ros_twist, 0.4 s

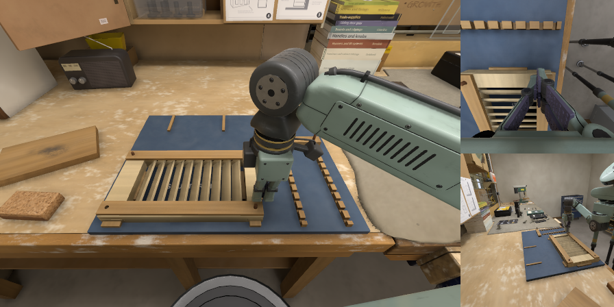R 480 -69 80, 0 0 -100, -100 0 0, 0. Base. Head 0 44. Camera 238 0 433, 72 0 -69, 0 -100 0

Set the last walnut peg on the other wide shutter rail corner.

twist: {linear: {x: 0.174, y: -0.137, z: 0.005}, angular: {x: 0.00, y: 0.00, z: 0.00}}
gripper: {position: 0.016}
cmd_vel: {linear: {x: 0.000, y: 0.000}, angular: {z: 0.000}}
head: {pan: 0.00, tilt: 0.00}
